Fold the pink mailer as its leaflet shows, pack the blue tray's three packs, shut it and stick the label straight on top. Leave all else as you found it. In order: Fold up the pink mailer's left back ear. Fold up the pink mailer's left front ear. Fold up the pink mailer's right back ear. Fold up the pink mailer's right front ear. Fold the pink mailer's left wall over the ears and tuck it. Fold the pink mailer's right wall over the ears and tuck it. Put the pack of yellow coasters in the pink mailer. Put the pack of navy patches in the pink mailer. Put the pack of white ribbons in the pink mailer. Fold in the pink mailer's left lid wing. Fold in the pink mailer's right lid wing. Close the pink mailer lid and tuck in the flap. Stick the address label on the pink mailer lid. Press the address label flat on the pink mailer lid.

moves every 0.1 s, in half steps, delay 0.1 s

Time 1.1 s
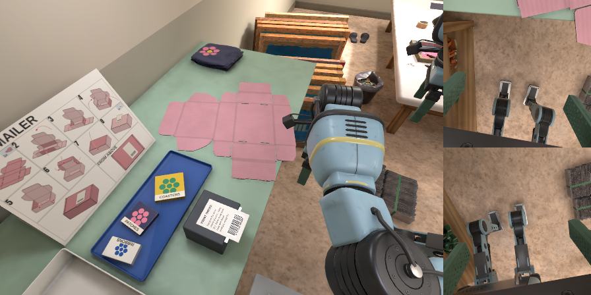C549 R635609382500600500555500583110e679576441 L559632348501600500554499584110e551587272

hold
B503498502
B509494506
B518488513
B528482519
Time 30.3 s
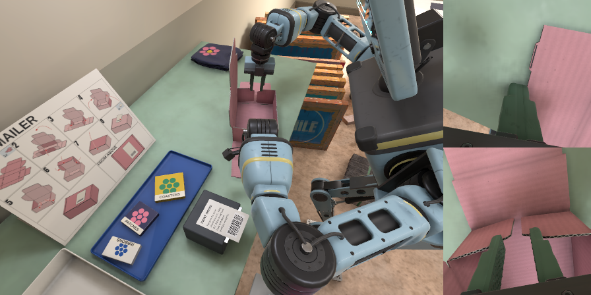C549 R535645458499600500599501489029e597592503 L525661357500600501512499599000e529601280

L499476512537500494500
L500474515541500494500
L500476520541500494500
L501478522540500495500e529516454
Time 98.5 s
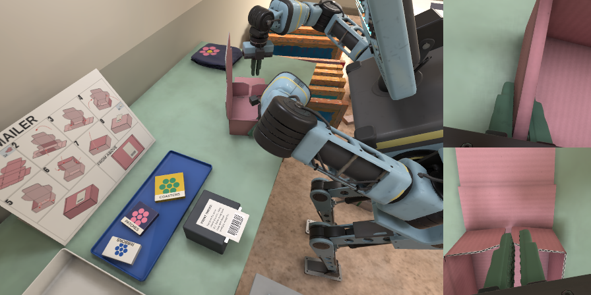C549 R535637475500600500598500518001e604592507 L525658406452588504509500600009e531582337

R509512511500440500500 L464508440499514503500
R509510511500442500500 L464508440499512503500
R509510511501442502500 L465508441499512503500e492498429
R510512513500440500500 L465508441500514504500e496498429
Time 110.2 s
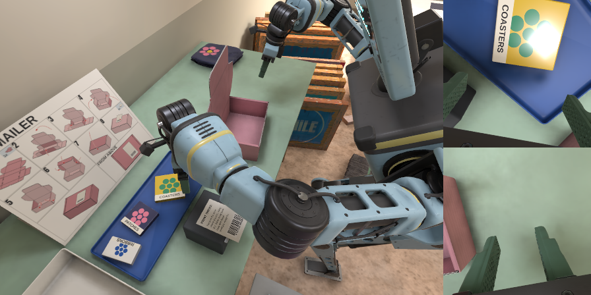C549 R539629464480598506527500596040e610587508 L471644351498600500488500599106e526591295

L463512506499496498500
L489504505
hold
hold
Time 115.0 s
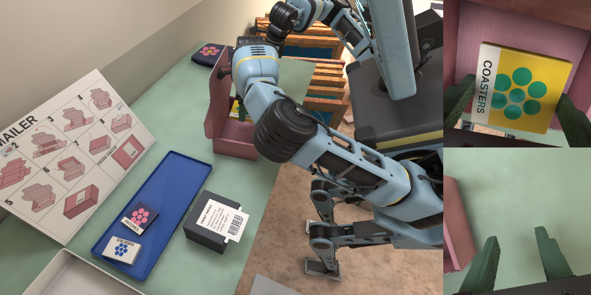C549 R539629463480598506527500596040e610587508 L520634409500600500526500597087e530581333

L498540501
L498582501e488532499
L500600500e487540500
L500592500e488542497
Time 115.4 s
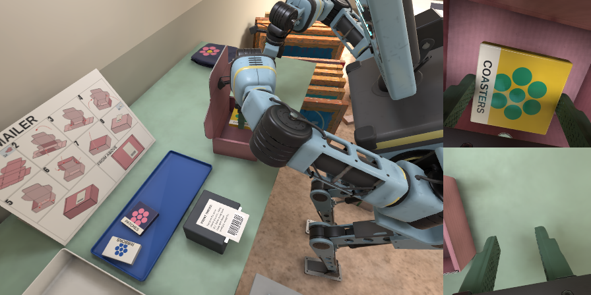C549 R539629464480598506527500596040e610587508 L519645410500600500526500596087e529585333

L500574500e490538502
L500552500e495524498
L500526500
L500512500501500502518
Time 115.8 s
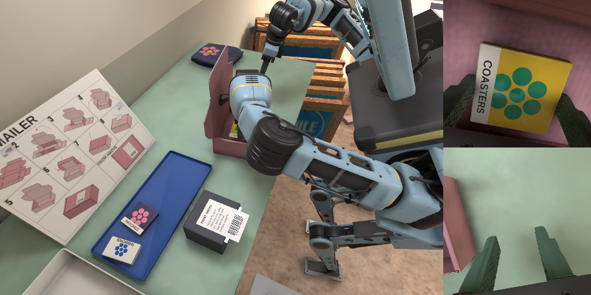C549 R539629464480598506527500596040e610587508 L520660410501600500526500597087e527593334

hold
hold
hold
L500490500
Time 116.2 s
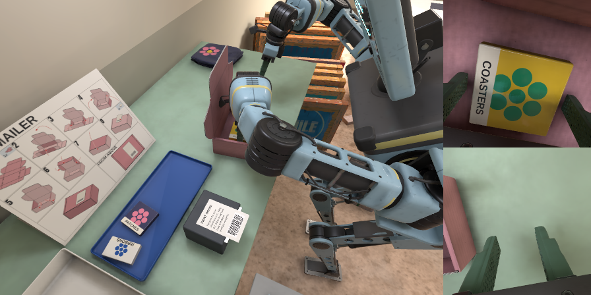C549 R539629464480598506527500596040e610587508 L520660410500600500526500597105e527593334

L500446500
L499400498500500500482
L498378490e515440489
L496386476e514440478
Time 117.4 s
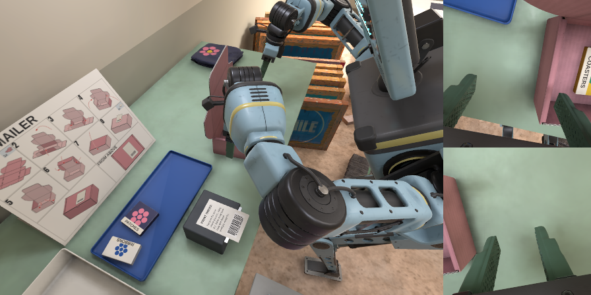C549 R540629464480598506527500596040e610587508 L510632370495600503536499593087e529582293

L436510397502508504500
L418514412501510506500
L401520428500510504500
L392522441502510504500
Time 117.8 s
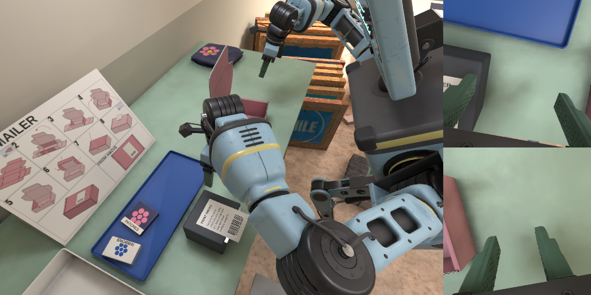C549 R540629464480598506527500596040e610587508 L494635345491599505544499590087e534588275

L386524448502510505500e491514509
L384524454502508505500
L383522456501508506500
L386524457501508506500
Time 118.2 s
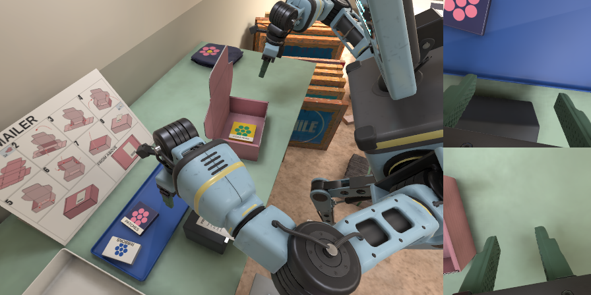C549 R540629464480598506527500596040e610587508 L469640333489599508550499587087e532592276

L399520462502508505500
L415516468502506504500
L427512474500506504500
L455508488
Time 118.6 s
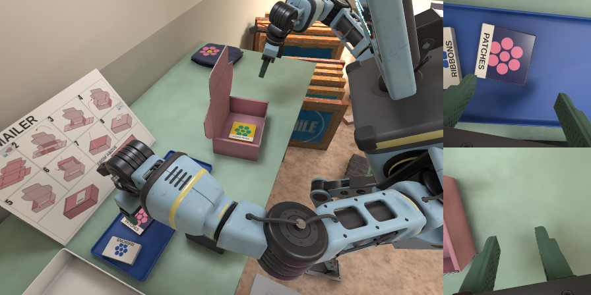C549 R539629464480598506527500596040e610587508 L449645324487599510555499584087e527597287

hold
hold
hold
hold
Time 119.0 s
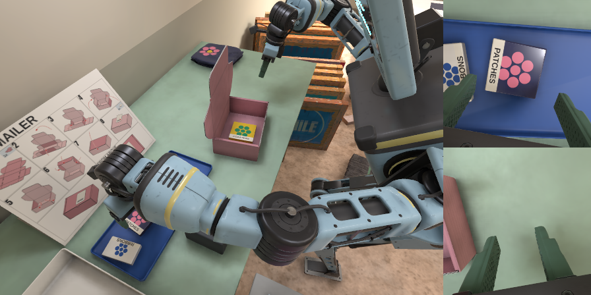C549 R540629464480598506527500596040e610587508 L445646323486599510556500583087e525598292

hold
L487536506500498500500
L477570513
L483572510500498500500
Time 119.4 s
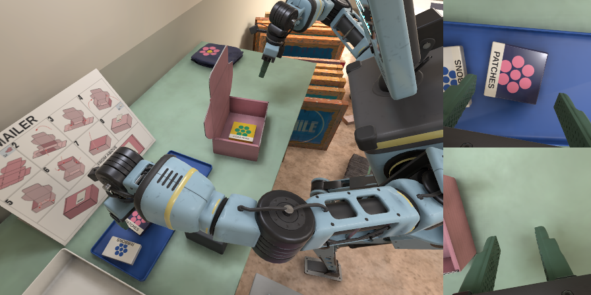C549 R540629464480598506527500596040e610587508 L444648324485598509555500583087e525600294

L493548503501498502496
L500524500
L500510500500500500486
hold
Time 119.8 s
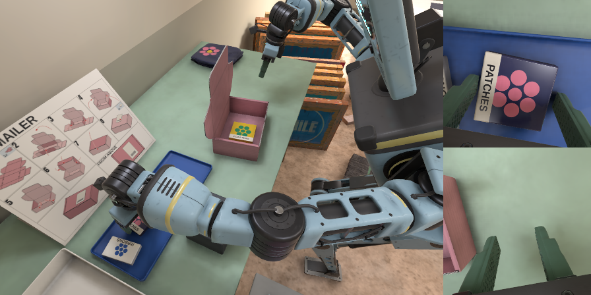C549 R539629464480598506527500596040e610587508 L442660325485598509554500584083e523606296

L499502498
L499502498500500500494
L501494497e499492498
L507450501e504466494
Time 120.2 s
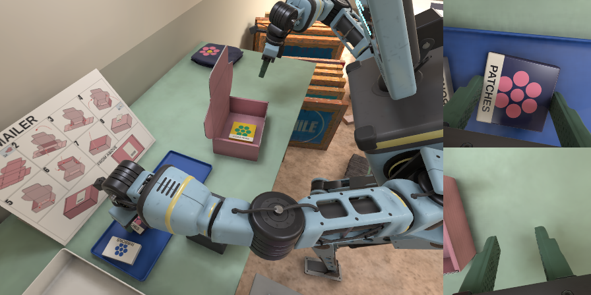C549 R540629464480598506527500596040e610587508 L442660325485598509554500584073e523606297

L519406507500498500500
L540416515500496500500
L560454521500496500500
L570476523502494499500
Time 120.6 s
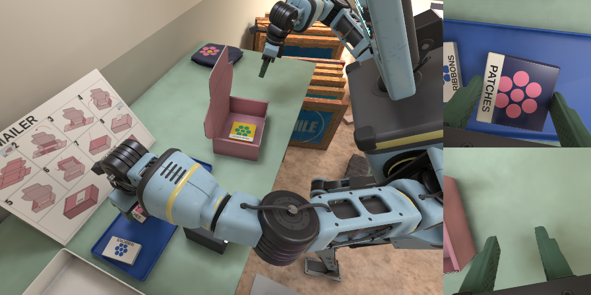C549 R540629464480598506527500596040e610587508 L448645327485598509553501585073e525598292

L582478531502492499500
L601478538499492498500e526478446
L614478543499492498500e527474453
L619478545502490499500e527478457
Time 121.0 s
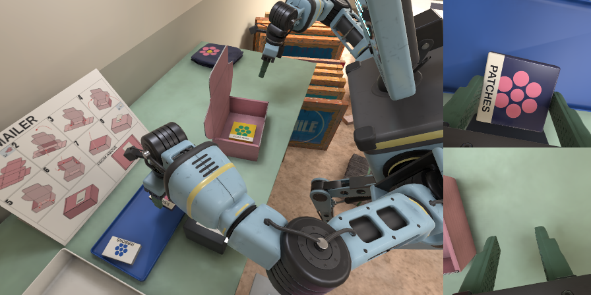C549 R539629464480598506527500596040e610587508 L464641333484598508549501587073e531594279

L620480546502490499500e520482471
L619480549501490497500e514478487
L611482561501490497500
L599484578499490498500
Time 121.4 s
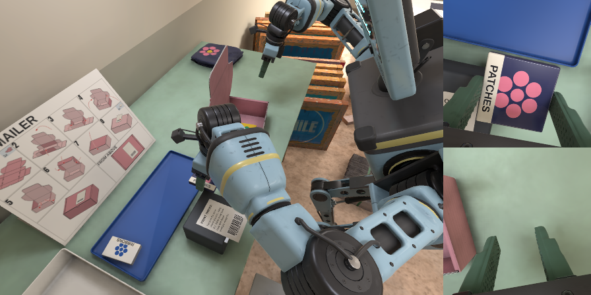C549 R539629464480598506527500596040e610587508 L490636343483598507542500591073e535589272

L581488597499490498500
L564494612502492499500e474470589
L548498621502492499500e476470606
L537500624500492500500e480476615
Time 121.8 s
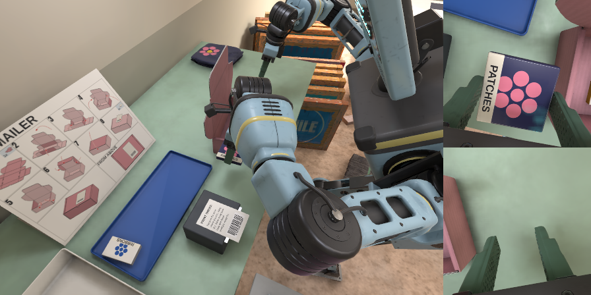C549 R539629464480598506527500596040e610587508 L509633367484598506534500594073e532583285

L531502626500494500500e486484623
L531502626502494499500e495488623
L533500626503492501500e505490623
L532502624503492501500e513498626
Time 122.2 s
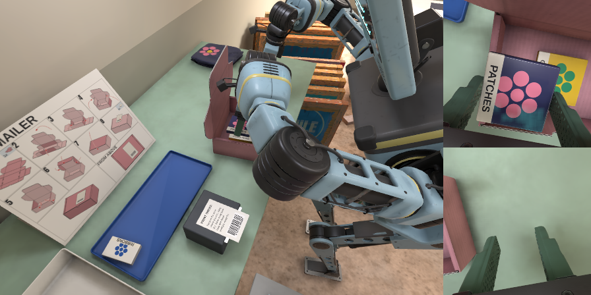C549 R539629464480598506527500596040e610587508 L515633391484599505530500595073e528579311

L524502592e514502595
L510500542500498500500
hold
hold
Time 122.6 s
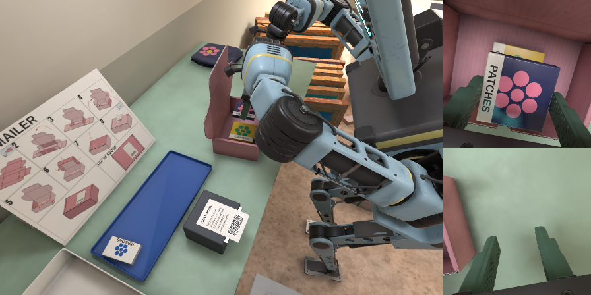C549 R540629464480598506527500596040e610587508 L520633410483599504526500597073e531578331

hold
hold
L500534500
L499568498
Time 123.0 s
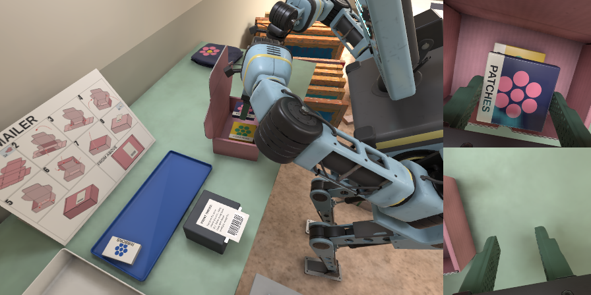C549 R539629464480598506527500596040e610587508 L520633410483599504526500597073e531578330

L497582499
L498578501e489534505
L500566500e492526501
L503548501
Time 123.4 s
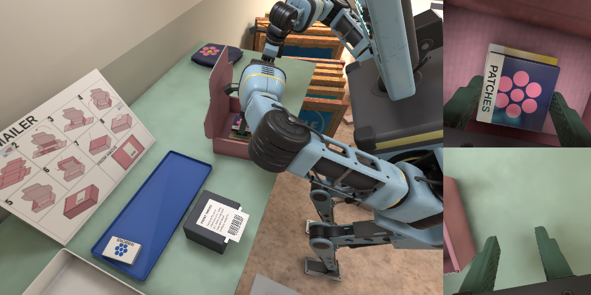C549 R539629464480598506527500596040e610587508 L519649409484599504526500597073e528586331

L500526500
L500512500500500500518
hold
hold
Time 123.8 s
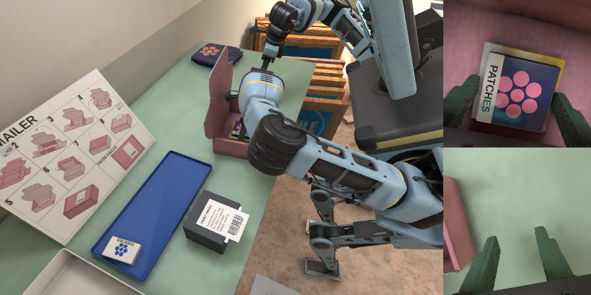C549 R539629464480598506527500596040e610587508 L520656410483599504526500597088e527589331

hold
L500492500
L500448500
L498400496500500500466e514450487
L495386478e515440471
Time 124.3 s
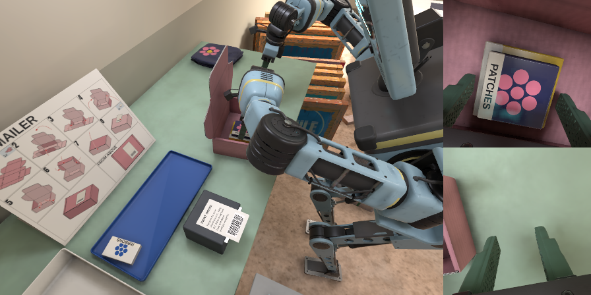C549 R539629464480598506527500596040e610587508 L520655410484599504526500597091e527587331

L491404456501500502500
L480444421
L473482392502502504500
L469502378e497502378
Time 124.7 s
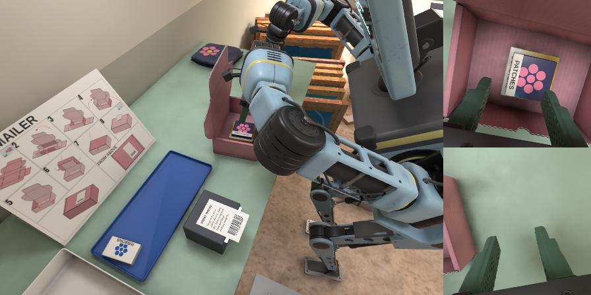C549 R540629464480598505527500596040e610587508 L517632400482598505526500597057e529578320

L469502378500502504500
L470502380
L468502381499500503500
L460504382500500504500e528520393
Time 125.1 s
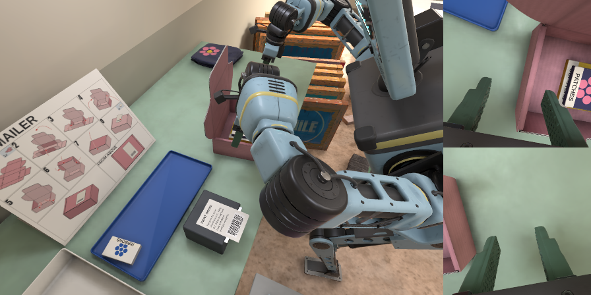C549 R540629464480598505527500596040e610587508 L511632373479598506527500596057e530580293

L451506388e532522402
L438510397501500502500e529530419
L424514405502502504500e526532436
L411516415
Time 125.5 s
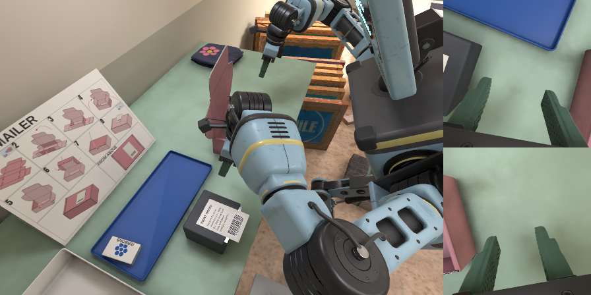C549 R540629464480598506527500596040e610587508 L500634349477597507528499596057e537585272

L403518423499500503500
L400518429500500504500
L398518430e498514496
L396518431500500504500
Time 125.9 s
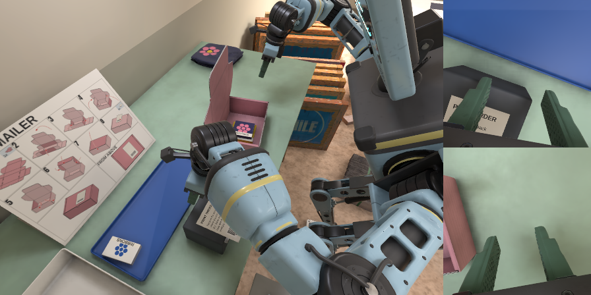C549 R539629464480598506527500596040e610587508 L480638331475596508529499596057e539592265

L397518433500500504500
L397518433
L399518432502502504500
L406516439
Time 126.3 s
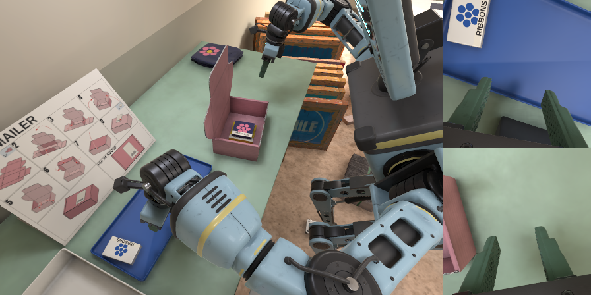C549 R539629464480598506527500596040e610587508 L458642315473596508529500596057e536595268

L413514445500500504500
L436510461500500504500
L468506484
hold
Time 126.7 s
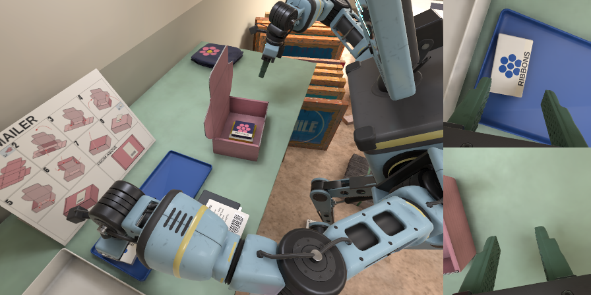C549 R539629464480598506527500596040e610587508 L440645303472595509530500595057e530599277

hold
hold
hold
L481530502500498500460e492510521
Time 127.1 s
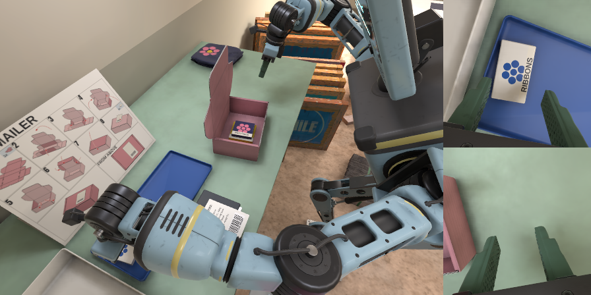C549 R539629464480598506527500596040e610587508 L439645302471595509530500595057e530599278

L466558502500498500460e481520546
L473554503500498500466e485522535
L490528502e497518508
L502516499e497508499
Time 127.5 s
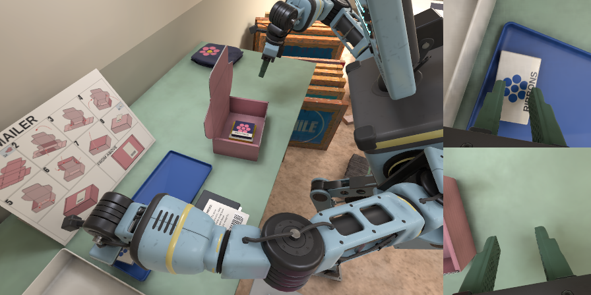C549 R539629464480598506527500596040e610587508 L435654303471595509529500596020e527602284

hold
hold
hold
hold
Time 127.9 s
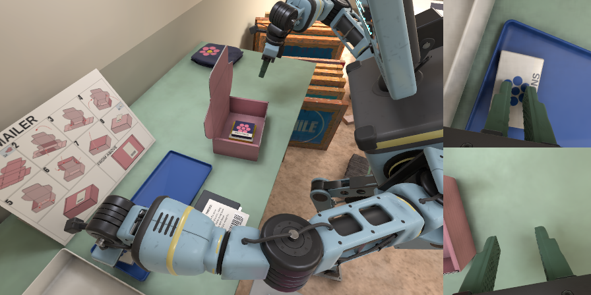C549 R539629464480598506527500596040e610587508 L435656303470595509528500596014e527603284

L500504500
L500508500
L500512500
L500512500
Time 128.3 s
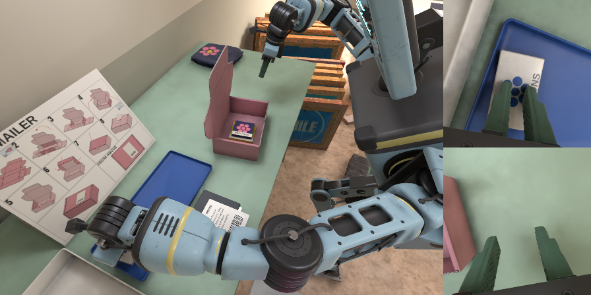C549 R540629464480598506527500596040e610587508 L435657303470595509528500596014e527604284

L500500500
hold
hold
hold
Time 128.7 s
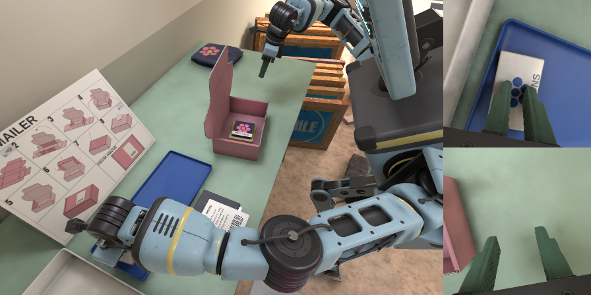C549 R539629464480598506527500596040e610587508 L435657303470595509528500596014e527604284

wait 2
L502502505
L503502512
L503502512
L501502508
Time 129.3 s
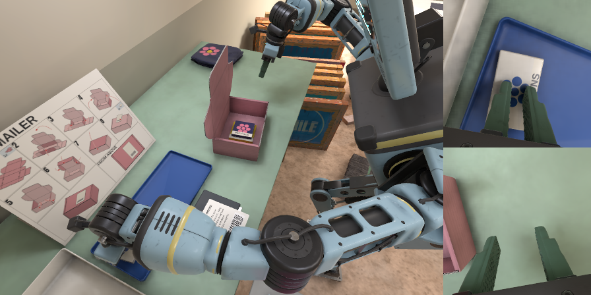C549 R540629464480598506527500596040e610587508 L435657304470595509528500596014e527604284

L502502505
L502500505
L502488504
L503470501500502500540
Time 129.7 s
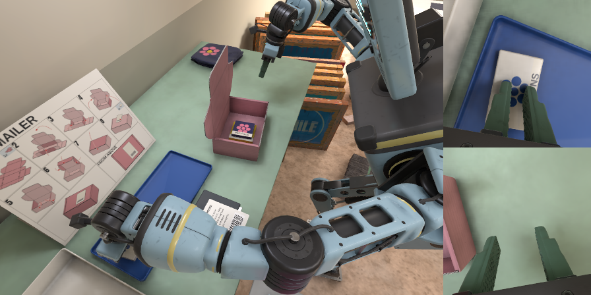C549 R540629464480598506527500596040e610587508 L436657306470595509528500596014e527604283

L512450497500500500540
L523444492500500500540
L517462494500500500532
hold
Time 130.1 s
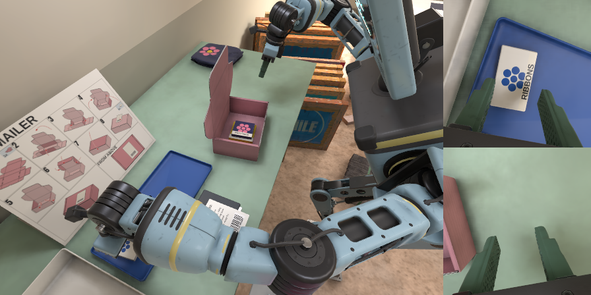C549 R539629464480598506527500596040e610587508 L438648305470595509529500596049e529600280

hold
L500502500
hold
hold
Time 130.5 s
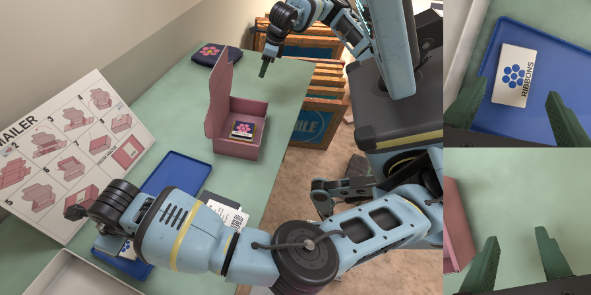C549 R539629464480598506527500596040e610587508 L439646305471595509529500596066e529599279

hold
L486534504500500500495
L476564506
L481566506
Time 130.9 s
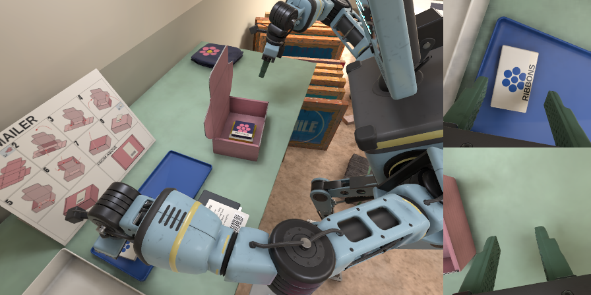C549 R540629464480598506527500596040e610587508 L437651305471595509529500596061e529600280

L492546501501500502496e497514503
L500524500
L502508499500500500488
L499502498
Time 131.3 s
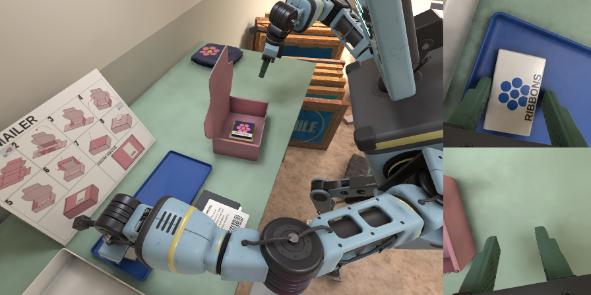C549 R540629464480598506527500596040e610587508 L436659306470595509529500596057e527605283

L498502496
hold
L501494497500500500495
L508450503
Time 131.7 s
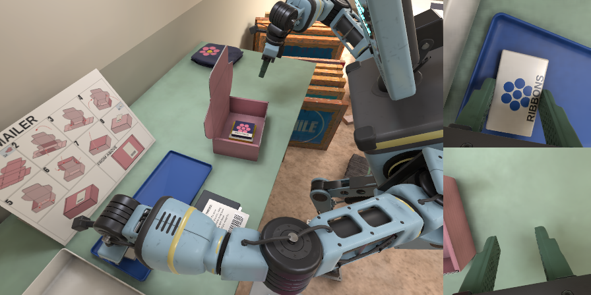C549 R540629464480598506527500596040e610587508 L436659305470595509529500596048e527605283

L518406511
L543416527
L564454539
L578476546e529474447
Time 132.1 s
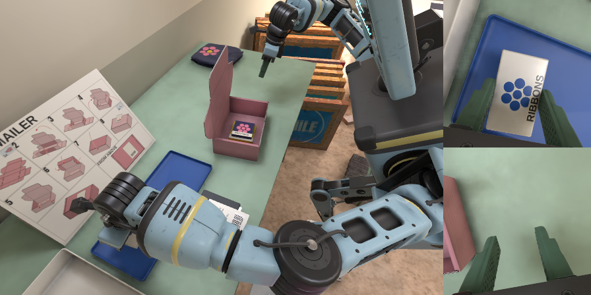C549 R540629464480598506527500596040e610587508 L440645308470595509529500596048e530598279

L592480557500498500500
L605482567
L610484568
L610484568e519484478
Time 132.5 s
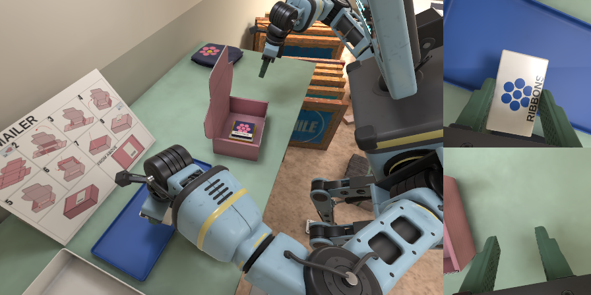C549 R540629464480598506527500596040e610587508 L462640322469595508528501596048e536594268

L610484568e513480490
L611484570e508478499
L610482573e500476511
L605484577501498497500
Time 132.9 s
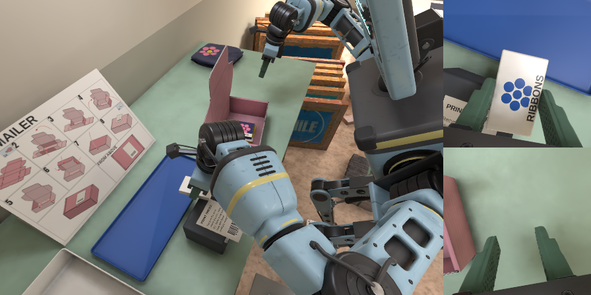C549 R540629464480598506527500596040e610587508 L486636337469595508528501596048e540590265

L593488589e475486547
L581492601e463488569
L565496613e461480593
L550498620500500500500e465474606
